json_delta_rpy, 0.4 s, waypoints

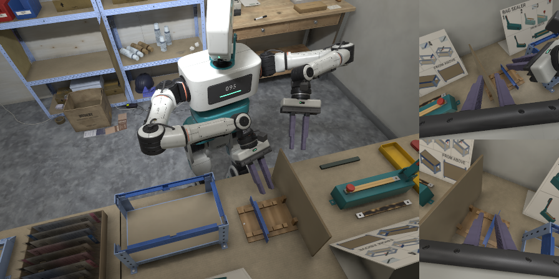R 538 -54 1048, 69 8 -72, 12 -99 1, 28. L 488 91 1153, 66 -40 -64, -52 -86 0, 28. Base. Camera 877 -399 1835, -61 25 -75, 41 91 -4

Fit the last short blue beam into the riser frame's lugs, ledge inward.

{"right": {"position": {"x": 33.9, "y": -22.6, "z": -131.2}, "rotation": {"roll": 1.3, "pitch": -5.6, "yaw": -17.2}}, "left": {"position": {"x": 0.1, "y": 0.1, "z": -0.2}}, "base": {"forward": -0.1, "left": 0.0, "turn_left": 0.0}}
